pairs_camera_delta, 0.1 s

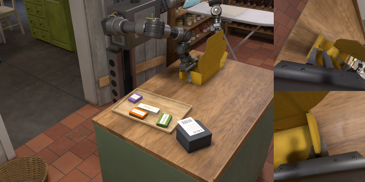R 334 -71 1751, 29 90 32, -65 43 -62, 9. L 548 -329 1911, 6 100 2, -33 4 -94, 20. Base. Camera 920, -4 -84 -54

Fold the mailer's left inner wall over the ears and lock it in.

R: position x=+0 y=+3 z=+2 rotation rx=-0.5 ry=+0.4 rz=-0.5 grip=-5 | L: position x=+22 y=-1 z=+15 rotation rx=-3.6 ry=+9.5 rz=+2.2 | base forward=+0 left=+0 turn_left=+0.0
